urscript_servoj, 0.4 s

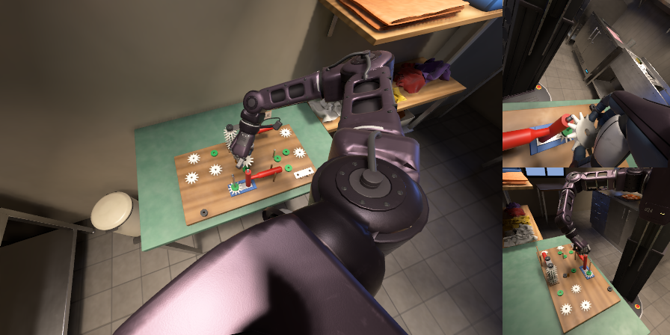R joints 75 67 -105 102 119 -58 -93, 360 -230 170, 0 -1 -100, -36 93 -1, 24, tips 13 14 90, 13 64 91, 5 37 57, -8 34 51, -18 33 47. Torso joints 809. Base. Head -39 62. Camera 100 -45 712, 37 -30 -88, -64 -77 0
servoj([1.3013, 1.1688, -1.8343, 1.7774, 2.0719, -1.0108, -1.6306])
rq_move(179)
set_thumb([0.013, 0.014, 0.090])
set_index([0.013, 0.064, 0.091])
set_middle([0.005, 0.037, 0.057])
set_ring([-0.008, 0.034, 0.051])
set_little([-0.018, 0.033, 0.047])
set_torso([0.809])
set_base([0.000, 0.000, 0.0000])
set_head([-0.6883, 1.0749])

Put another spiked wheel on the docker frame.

servoj([1.3159, 1.0918, -1.9007, 1.9191, 1.9533, -0.7971, -1.3352])
rq_move(188)
set_thumb([0.013, 0.016, 0.090])
set_index([0.013, 0.062, 0.091])
set_little([-0.018, 0.033, 0.046])
set_torso([0.808])
